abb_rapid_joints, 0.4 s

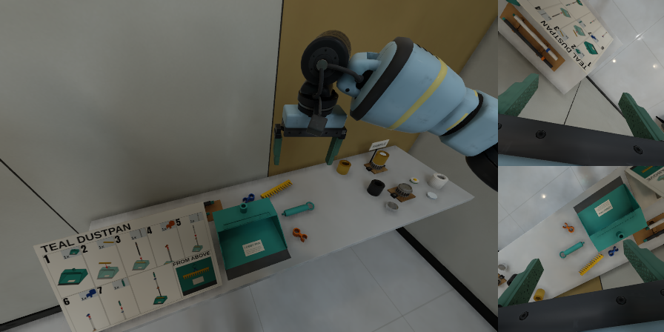R joints 103 28 -75 93 -87 106 -114, 467 -123 451, 0 0 -100, 0 100 0, 110. L joints 35 106 -8 108 115 -94 69, 320 495 508, 10 -12 -99, -78 60 -15, 110. Torso joints 507. Base. Head 0 41. Camera 111 0 740, 75 0 -66, 0 -100 0
T_ROB_R: MoveAbsJ [102.9,27.7,-75.0,93.2,-86.5,106.0,-113.7], vmax, fine, tool0;
T_ROB_R: g_MoveTo 110.0;
T_ROB_L: MoveAbsJ [34.6,106.1,-7.7,108.3,114.8,-94.3,68.7], vmax, fine, tool0;
T_ROB_L: g_MoveTo 110.0;
Set_torso [507.0];
Set_base [0.0,0.0,0.0];
Set_head [0.1,41.2];

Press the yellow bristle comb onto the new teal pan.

T_ROB_R: MoveAbsJ [103.0,27.8,-75.0,93.3,-86.5,106.1,-113.6], vmax, fine, tool0;
T_ROB_L: MoveAbsJ [49.8,96.8,-18.3,115.0,111.4,-97.6,79.7], vmax, fine, tool0;
